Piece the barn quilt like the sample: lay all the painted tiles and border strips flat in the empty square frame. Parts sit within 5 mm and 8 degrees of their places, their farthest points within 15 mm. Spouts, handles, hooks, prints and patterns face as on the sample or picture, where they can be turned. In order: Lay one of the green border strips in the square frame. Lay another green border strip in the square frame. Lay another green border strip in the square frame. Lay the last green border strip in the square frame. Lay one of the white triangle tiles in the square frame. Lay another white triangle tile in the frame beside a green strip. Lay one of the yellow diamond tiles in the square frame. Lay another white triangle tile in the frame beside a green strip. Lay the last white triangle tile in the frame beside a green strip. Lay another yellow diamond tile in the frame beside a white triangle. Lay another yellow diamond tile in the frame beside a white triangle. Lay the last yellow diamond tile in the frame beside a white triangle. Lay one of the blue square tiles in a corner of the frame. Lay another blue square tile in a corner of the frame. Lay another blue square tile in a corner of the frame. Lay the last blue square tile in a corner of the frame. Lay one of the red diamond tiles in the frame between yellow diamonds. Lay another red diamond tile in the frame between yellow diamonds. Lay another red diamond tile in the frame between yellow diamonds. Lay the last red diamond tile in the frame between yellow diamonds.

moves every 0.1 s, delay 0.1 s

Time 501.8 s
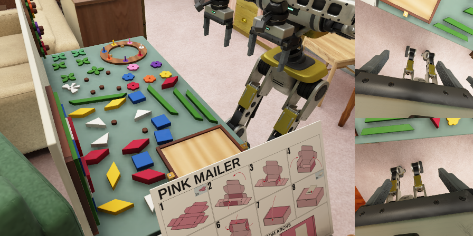C541 R539633518500600500441500581110e506589582 L569619450500600500441500581110e632574415

hold
B500500497
B500500489
B500500478
B500500467
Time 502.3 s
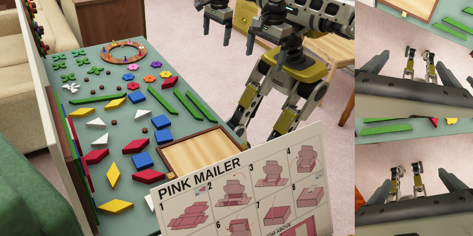C541 R539633520500600500443500582110e507588583 L568619451500600500443500582110e630574415

R500500501 L499500501 B500500457
B500500448
B500500440
B500500434
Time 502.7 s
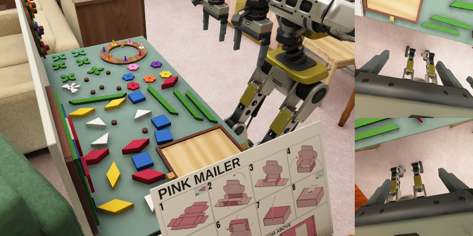C541 R537633532500600500455500589110e514589598 L556619460500600500455500589110e614574415

B500500429
R500500501 B500500425
B500500423
B500500423
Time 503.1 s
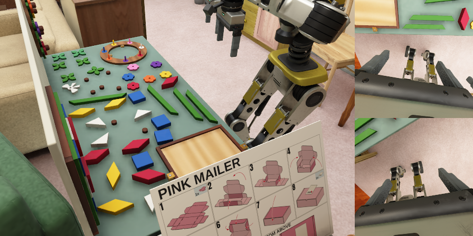C541 R538633552500600500476500597110e530589620 L541619477500600500476500597110e588574420

B500500425
B500500429
B500500433
B500500439
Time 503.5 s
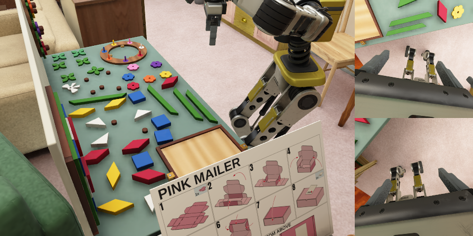C541 R544633570500600500499500600110e552589639 L529619497500600500499500600110e562574431

B500500446
B500500455
R499500499 B500500464
B500500475
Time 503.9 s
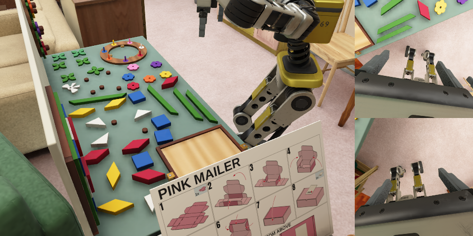C541 R551633582500600500514500599110e570589650 L524619512500600500514500599110e545574442

B500500486
R500500499 L500500499 B502500497
B509500505
B521500512
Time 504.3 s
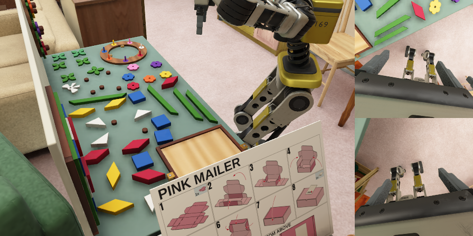C541 R552633584500600500518500598110e576589652 L523619515500600500518500598110e540574446

B534501519
B545501524
L499501499 B553501529
B558502532
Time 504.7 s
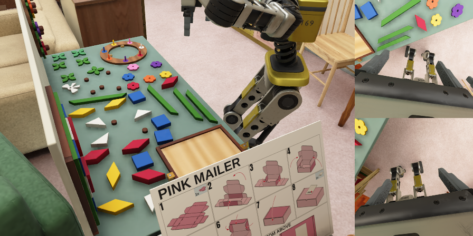C541 R533633582500600500512500599110e556589651 L509619512500600500512500599110e532574444

B562502534
B563502534
B561502534
R500500500 B555502531
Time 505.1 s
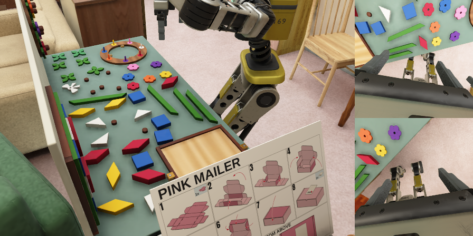C541 R501633576500600500501500600110e517589647 L484619503500600500501500600110e515574439

B548501527
B540501522
B529501517
B517500510
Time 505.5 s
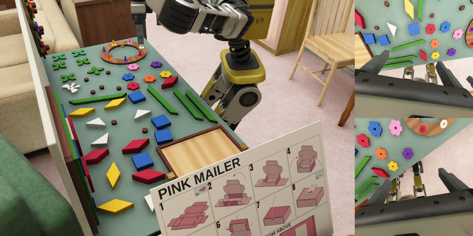C541 R477633569500600500493500600110e486589641 L467619495500600500493500600110e502574433

hold
hold
hold
hold
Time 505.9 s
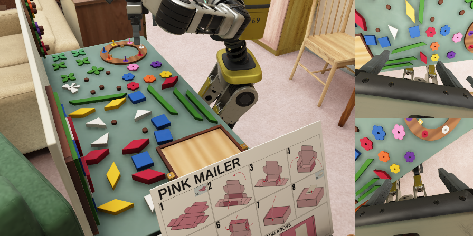C541 R475633568500600500492500600110e480589639 L465619494500600500492500600110e500574431

L499500500
hold
hold
hold
R494498504 L496506500
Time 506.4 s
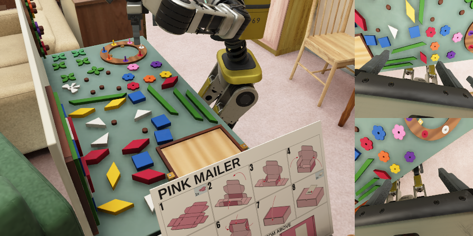C541 R475633568500600500492500600110e480589639 L465619494500600500492500600110e500574432

R488496509 L490513499500499500500
R479493515 L482524499500497500500
R473491519 L475533499500497500460
R476493517 L471539498500497500460
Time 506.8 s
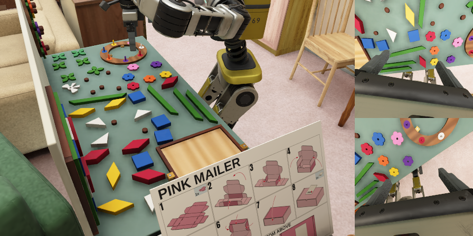C541 R468630573500600500492500600110e482589642 L459626494500600500489500599110e498577432

R484495511 L469541498500496500460
R492497505 L468542498500496501460e486515511
L468542498500496501464
L468542498500496501500
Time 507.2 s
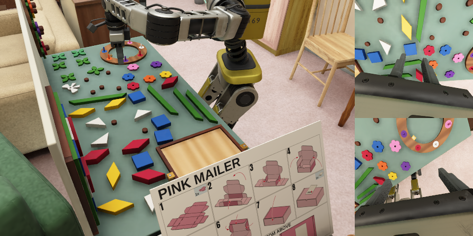C541 R462629577500600500492500600110e484589644 L445645493500600500484500599031e491584436

L468542498500496500500
L468542498500496500500
L469542498500496501500
L472541498500496501500
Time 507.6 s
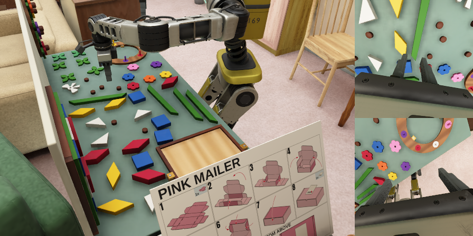C541 R462629577500600500492500600110e484589644 L432664492501600500478500598031e484594443

L477538499500497501500
L486529499500498501500
L494519500
L498509500
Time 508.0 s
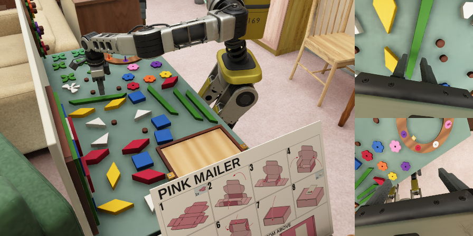C541 R462629577500600500492500600110e484589644 L423679491500600500474501597031e480603451

hold
L500500500
hold
L500501500
L501507500
L501513499
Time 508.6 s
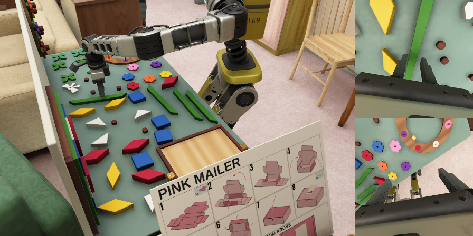C541 R462629577500600500492500600110e484589644 L423680491500600500474500597031e480605451

L500513499
L499509500
L500505501
L500502501500500500469
